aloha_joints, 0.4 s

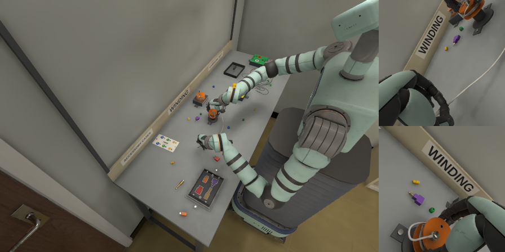R joints 59 19 -68 88 52 -103 119, 497 5 61, 0 1 -100, 99 -16 0, 47, tips 13 8 105, 18 68 106, 3 68 106. L joints 4 21 -8 115 43 -78 13, 442 233 43, 16 7 -98, -90 41 -12, 0, tips 15 -33 90, 16 -44 92, 6 -37 56. Torso joints 298. Base. Camera 164 737 906, 36 -52 -77, -85 -53 -3
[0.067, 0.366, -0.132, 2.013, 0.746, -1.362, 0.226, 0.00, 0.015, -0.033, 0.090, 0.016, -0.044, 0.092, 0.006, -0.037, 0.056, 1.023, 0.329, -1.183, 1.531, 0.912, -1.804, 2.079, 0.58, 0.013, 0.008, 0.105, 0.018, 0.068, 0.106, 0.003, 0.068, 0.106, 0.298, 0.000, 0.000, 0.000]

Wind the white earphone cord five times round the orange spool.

[-0.039, 0.349, -0.014, 2.119, 0.840, -1.262, 0.297, 0.00, 0.015, -0.033, 0.089, 0.017, -0.042, 0.090, 0.006, -0.037, 0.056, 1.011, 0.022, -0.974, 1.162, 1.125, -2.434, 2.879, 0.40, 0.013, 0.013, 0.105, 0.018, 0.067, 0.105, 0.004, 0.068, 0.105, 0.297, 0.000, 0.000, 0.000]
